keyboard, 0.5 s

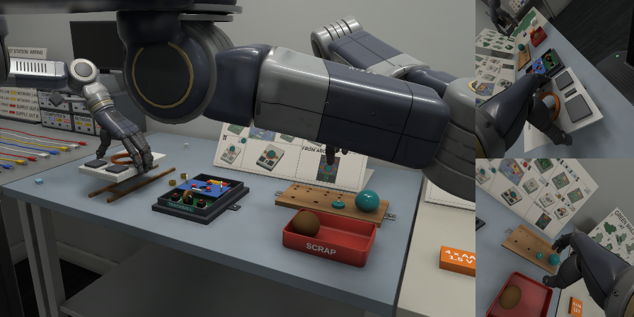R 193 229 723, 0 100 0, 47 0 88, 63, tips 15 8 124, 24 85 125, 7 86 126, -10 40 66, -21 40 59. L -283 318 888, 1 100 0, -88 1 47, 96, tips 15 24 116, 21 -115 120, 4 -113 122, -12 -114 118, -28 -104 102. Base. Camera 382, 0 32 95, 100 0 0

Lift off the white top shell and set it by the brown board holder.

L> a5 f20 w3 index -1 -2 0 ring 0 2 1
